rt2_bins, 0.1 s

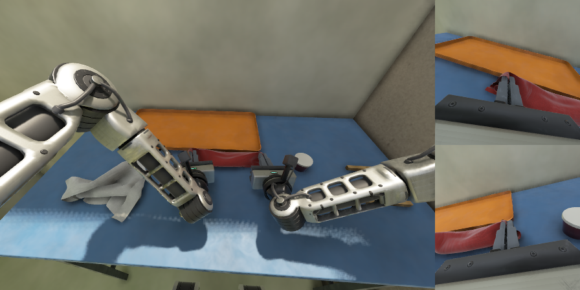R 476 -129 50, 96 5 -26, 5 -100 -2, 2. L 480 102 49, 94 21 -26, 20 -98 -6, 3. Base. Camera 121 4 459, 70 3 -71, 4 -100 0

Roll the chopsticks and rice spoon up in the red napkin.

0 124 128 127 128 128 128 255 123 128 127 128 128 128 255 128 128 128
